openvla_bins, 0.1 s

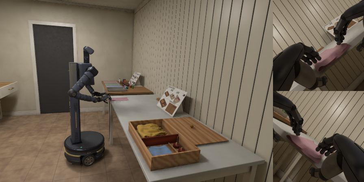R -379 134 2196, 51 56 65, 50 -81 30, 46, tips 15 16 125, 21 77 126, 4 77 125, -12 78 122, -28 79 109. L -413 109 2306, 71 71 -1, -68 68 28, 45, tips 15 -17 124, 21 -77 125, 4 -77 125, -13 -77 122, -28 -79 109. Base. Camera 605, 4 -98 -21

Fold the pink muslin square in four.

132 129 129 130 129 125 122 128 128 128 128 128 128 128 128 128 128 128 128 128 128 128 132 129 129 127 129 125 119 128 128 128 128 128 128 128 128 128 128 128 128 128 128 128 128 128 128
